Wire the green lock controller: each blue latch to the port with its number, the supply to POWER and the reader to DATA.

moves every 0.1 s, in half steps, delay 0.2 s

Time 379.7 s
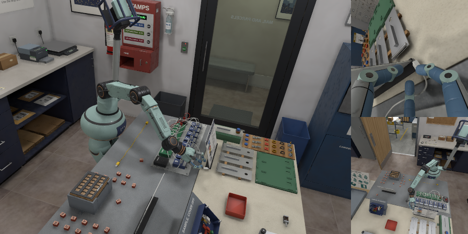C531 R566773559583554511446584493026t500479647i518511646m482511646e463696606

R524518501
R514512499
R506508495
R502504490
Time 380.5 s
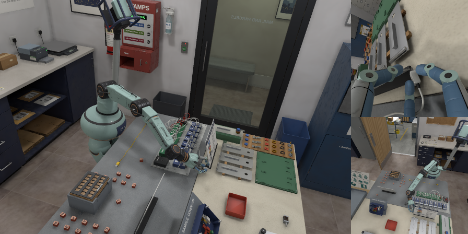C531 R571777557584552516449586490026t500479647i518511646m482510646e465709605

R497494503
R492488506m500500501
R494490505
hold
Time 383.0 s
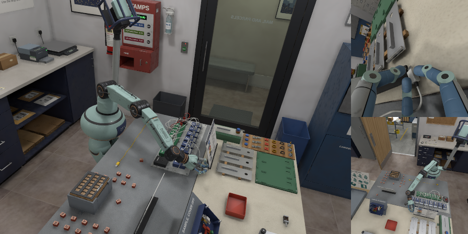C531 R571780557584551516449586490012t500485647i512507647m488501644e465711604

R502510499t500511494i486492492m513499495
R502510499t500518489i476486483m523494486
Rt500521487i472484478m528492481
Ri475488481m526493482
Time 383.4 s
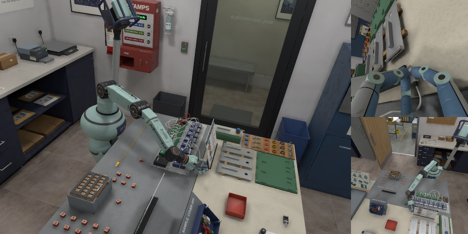C531 R571780557584551516450586490001t500491644i507502644m491497643e465712604

R501496502i478488482
R500486500t500496502i505504504m498509504
R493472495t500505498i495496497m509501497
R484464487t500513492i484490488m519495488
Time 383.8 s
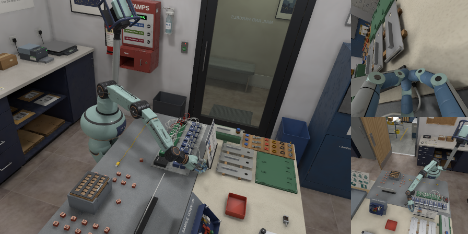C531 R571779557584552516449586490000t500492644i504503643m492499643e465711604

R476460486t500498501i504502502m499504502
R473462486t500497502
R482474494
hold
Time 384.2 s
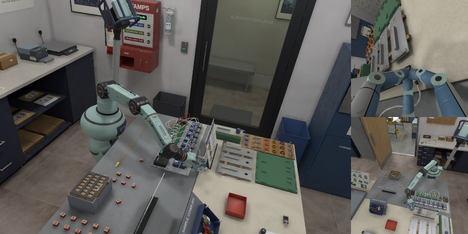C531 R566771554584551515449586490002t500490646i507504645m491503645e462701603

R500502500
hold
Rt500494500i506503500m495504500
R499502508493500501500t500488500i511506500m489507500
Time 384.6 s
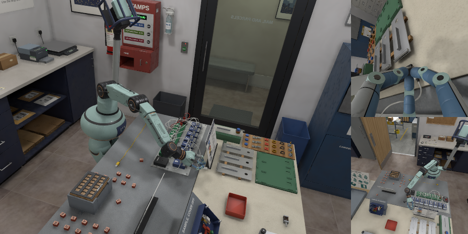C531 R566770554584552516449586490005t500489647i509505646m491505646e462700603

R498504517484500503500
R498504520481500502500
R498506520481500502500
R497508518480500504500
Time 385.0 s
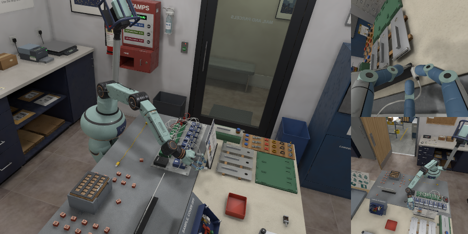C531 R565771556584554511449584483028t500478647i519511646m481511646e463694606

R498506517481500502500
R499504514488500502500
hold
hold
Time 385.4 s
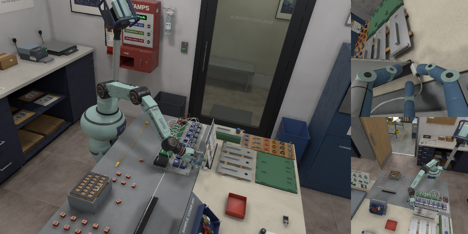C531 R565772560583556504447580472030t500477647i520511646m480512646e464688609

hold
hold
R511510501497500500500
R523518502497502500500
R525522502
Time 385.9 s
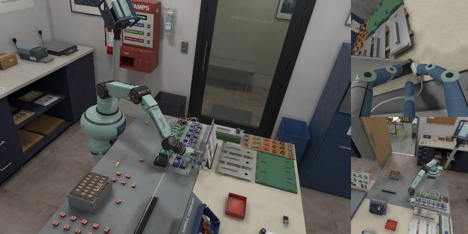C531 R565773560583556504447580472030t500477647i520511646m480512646e464689609

R523520502
R515518503499500498500
R511512501
R508508501
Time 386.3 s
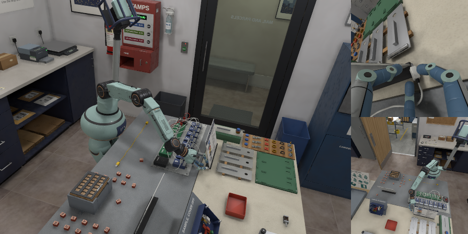C531 R570777560583556503447580472029t500478646i520511646m480512646e467695610

R506506501t500504501i495497500m504497500
R503504500t500509501i490494500m510494500
R503504500
R500506500t500505500i496497500m504498500
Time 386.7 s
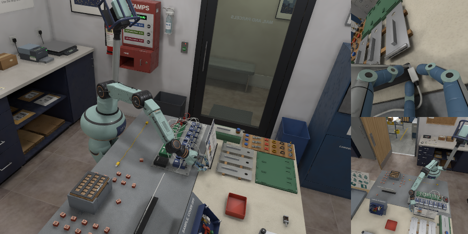C531 R571779560583556502447580471024t500482646i518510647m481511646e467696610

Rt500502500i501501499m506497499
R504506499t500505497i491496495m510496495
R504506499t500513493i480491489m520490489
Rt500520488i471486481m529485480
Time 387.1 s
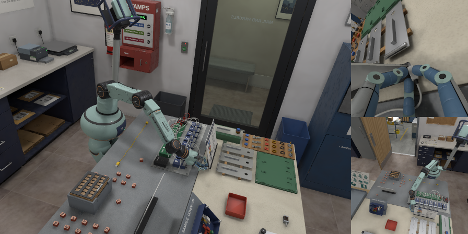C531 R571779561583556503447580471013t500489646i514506647m485507647e467697610

Rt500518488i469486478m530485477
R504504499m531485477
R504504499i470486477
R503498500t500514491
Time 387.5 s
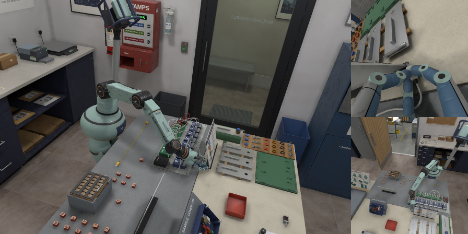C531 R571779560583556502447580471006t500496643i512504646m486506647e467697610

R500490500
R493480495t500510494m524491482
R487470490t500507495i474489481m522494485
R480468488t500505497i477490484m520496488
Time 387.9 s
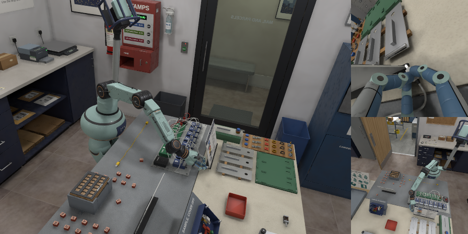C531 R571778560583556502447580471000t500501640i510503646m491498643e467695610

R478472489t500504498i479491485m519496489
R488482495
Rt500505497i478490484m521495487
Rt500488507i500503501m500507503
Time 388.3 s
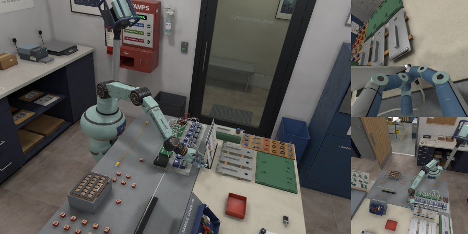C531 R567772558583555502447580471000t500501640i510503646m490498644e464689609

hold
R499500498
R500500500m502503501
Rm501501500
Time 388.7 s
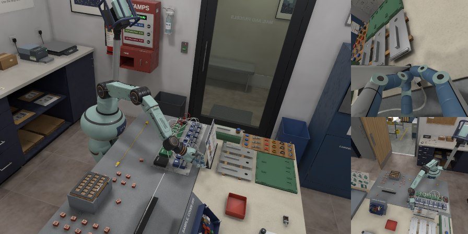C531 R567771558583556502447580471004t500493645i511505647m489503647e464689609

hold
Rt500498500i501501500m499502500
R489498506510502502500t500487500i511506500m489507500
R477496513521506506500
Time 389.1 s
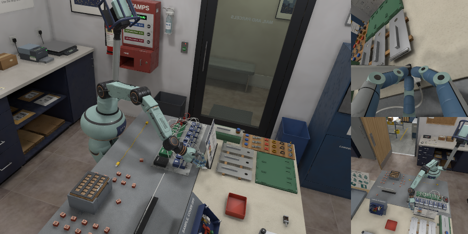C531 R567771558583556502447580471007t500489647i510506647m490505647e464690609

R479496512526508507500
R491498505529508507500
R501504502522506505500
R506508501510502502500
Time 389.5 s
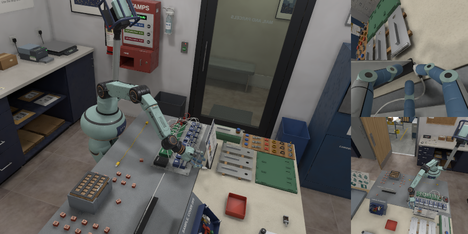C531 R563771560581558507443581486030t500477647i520511647m480511647e463688608

R506510501
R506510501
R510514502
R514520501
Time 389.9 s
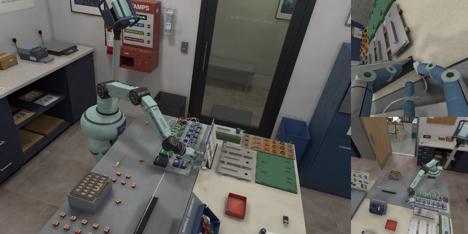C531 R564772560580559510442581493032t500476647i521512647m479512647e463691608

R515524503
R515524503
R513520500
R510516500t500503500i498499500m502499500
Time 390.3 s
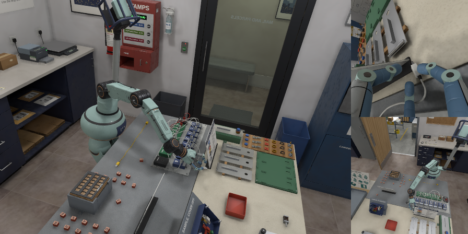C531 R567777561580559510442581493032t500476647i521512647m479512647e465696608

R506512501t500513500i489494500m511494500
R501510502
R500508500t500503499i497498499m504498499
R500506500t500507495i489494493m510494493
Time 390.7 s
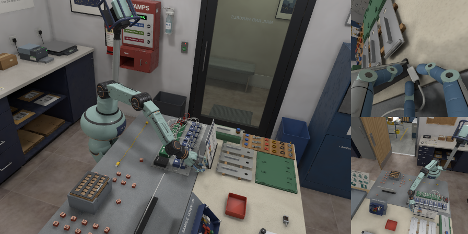C531 R569780561580559510442581493020t500483647i516509647m484509647e466699608

R500508500t500516490i479488485m521489485
Rt500523486i471485479m528485479
R500504500t500516490
Rt500513493i473489481m526488481
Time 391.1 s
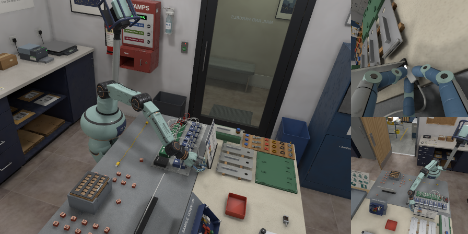C531 R569781561580559510442581493008t500490644i512505645m488505644e466700608

Rt500512493
hold
R502494499i472490480m527488480
R500484500
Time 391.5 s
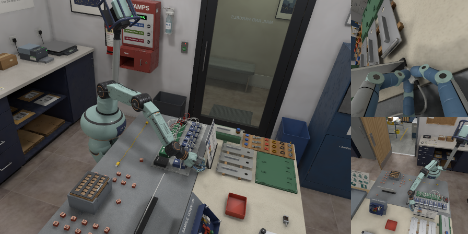C531 R569781561580559510442581493004t500493642i512504644m489504644e466700608

R497474497
R492468494
R488464492t500511493i471491480m527489480
R485464491
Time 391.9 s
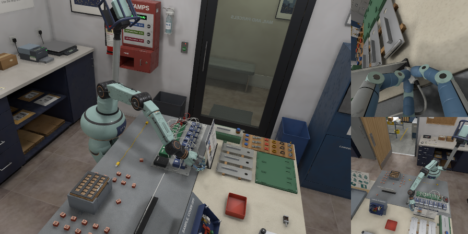C531 R568777560580559510442581493004t500494642i512504644m489504644e465696608

R488474495
hold
R500500500t500510494i471492479m528490479
hold
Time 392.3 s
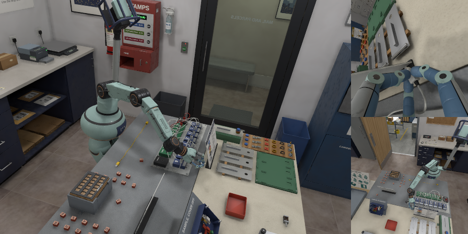C531 R566771559580559510442581493004t500494642i512504644m489504644e464691608

R500500500
R496490501t500509495i470492479m529489479
R490476500
R480452501m529489478
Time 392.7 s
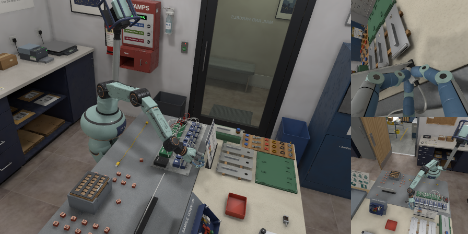C531 R566771559580559510442581493004t500494642i512504644m489504644e463691608

R468428503500498500500
R462410508i469492478
R460402515500498503500t500508496m530490478
R464398522499498506500
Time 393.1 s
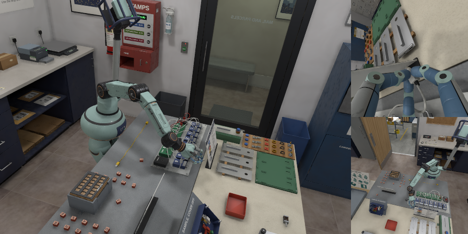C531 R561759559580558510442581492004t500494642i511504644m489504644e459677610

R468398527501498507500m530490477
R467400530501496507500
R463402528499496508500i469493478
R449412511499492511500t500507496
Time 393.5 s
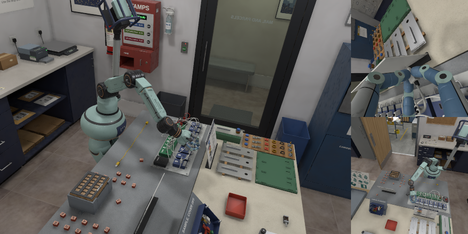C531 R554740564579561511440580492005t500494642i511505644m489505644e453663615

R430428488500488513500
R417458462499484514500i469493479m530490478
R414488444499480514500t500506497
R415512432497478515500i469493478m530490477
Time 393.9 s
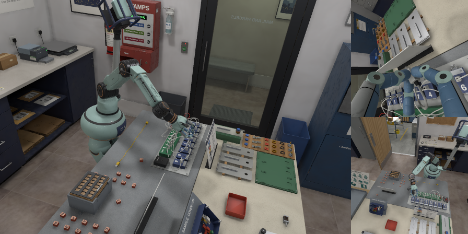C531 R540720565573567515434574487005t500494642i511505644m489505644e443650620

R420524429496476517500m531490477
R432532437492470522500
R445536449489464527500m531491477
R460536468484458534500t500505497
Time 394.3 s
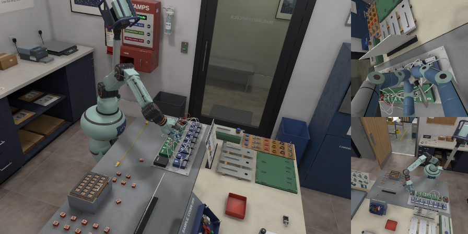C531 R521723551560576525429565473005t500493643i511505644m489505644e441660608

R477534485479456538500i469494478
R494534499474454537500t500505498m530491478
R506532511470452535500
R512528518469452531500t500504498i468494478
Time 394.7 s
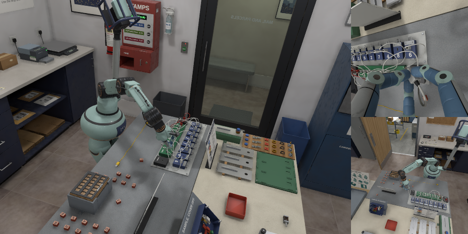C531 R513730546535589529428545447005t500493642i511505644m489505644e445673601

R519526523468452527500m531491477
R523524525467450522500
R528520524467446517500t500504498m530492478
R530518524469444513500
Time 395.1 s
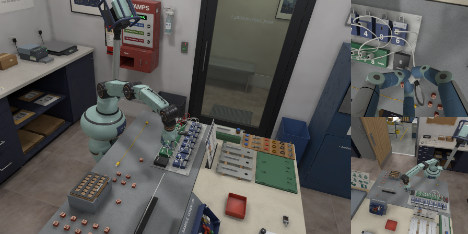C531 R515737549502599511449510415005t500493643i511505644m489505644e458677609

R533518524471444509500t500503499i468495478m531492478
R536514525473444505500
R539512525476442502500
R542510525477440498500
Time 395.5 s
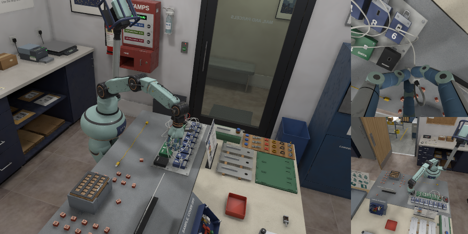C531 R521741553494599487489486402005t500493643i511505644m489505644e461667620

R544508526479440497500
R543508527482440494500
R539510528485440494500
R533508530486438493500m531493477
